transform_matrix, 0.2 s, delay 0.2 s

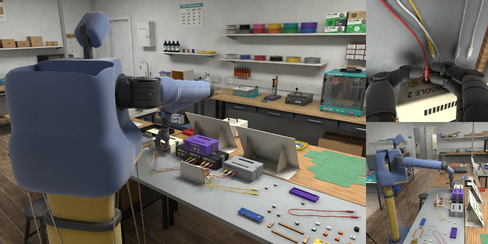R 903 -62 31, 16 21 -96, 54 80 26, 14, tips 0 -19 158, 15 18 159, -15 18 160. Base. Camera -1071 -642 890, 93 19 -30, 20 -98 -1
matrix: -0.827 0.538 0.162 0.903 0.561 0.801 0.208 -0.062 -0.018 0.264 -0.964 0.031; gripper: 0.014; thumb: 0.000 -0.019 0.158; index: 0.015 0.018 0.159; middle: -0.015 0.018 0.160
base: 0.000 0.000 0.000

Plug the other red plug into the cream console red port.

matrix: -0.850 0.498 0.171 0.900 0.524 0.827 0.202 -0.061 -0.041 0.261 -0.964 0.030; gripper: 0.015; thumb: 0.000 -0.019 0.159; index: 0.015 0.017 0.160
